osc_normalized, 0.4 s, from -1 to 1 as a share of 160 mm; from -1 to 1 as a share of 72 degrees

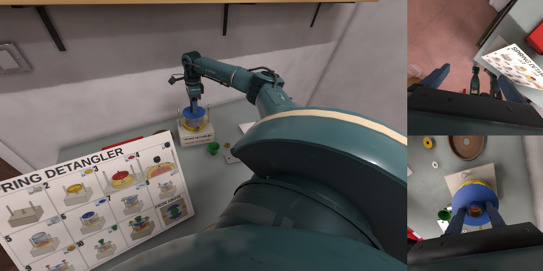R 508 -521 169, 1 0 -100, 79 -61 1, 49. L 464 230 390, 0 0 -100, 0 -100 0, 110. Base. Head -51 41. Camera 82 -65 551, 47 -58 -66, -78 -63 0

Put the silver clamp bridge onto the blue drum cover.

[-0.009, -0.004, 0.124, 0.005, 0.004, 0.000, 0.09, 0.000, 0.000, 0.000, 0.000, 0.000, 0.000, -1.00, 0.000, 0.000, 0.000, 0.000, 0.000]
